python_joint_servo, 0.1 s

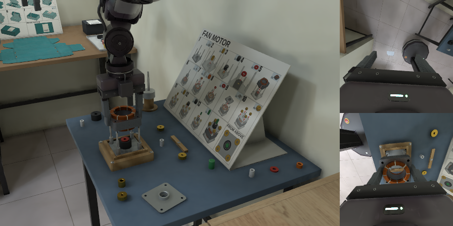R joints 95 61 -118 125 -69 -11 77, 350 -235 118, 0 0 -100, 96 -27 0, 76. L joints -9 123 4 111 -71 28 120, 402 424 309, 0 0 -100, 0 -100 0, 110. Torso joints 819. Base. Camera -92 -925 546, 59 67 -46, 75 -66 0
right.servo_j([1.660, 1.059, -2.056, 2.185, -1.203, -0.197, 1.349])
right.gripper.move(0.076)
left.servo_j([-0.160, 2.143, 0.076, 1.943, -1.243, 0.482, 2.093])
left.gripper.move(0.110)
torso.move(0.819)
base.move(0.000, 0.000, 0.000)

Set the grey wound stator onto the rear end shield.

right.servo_j([1.656, 1.058, -2.055, 2.184, -1.201, -0.199, 1.348])
right.gripper.move(0.066)
left.servo_j([-0.159, 2.142, 0.075, 1.943, -1.243, 0.481, 2.093])
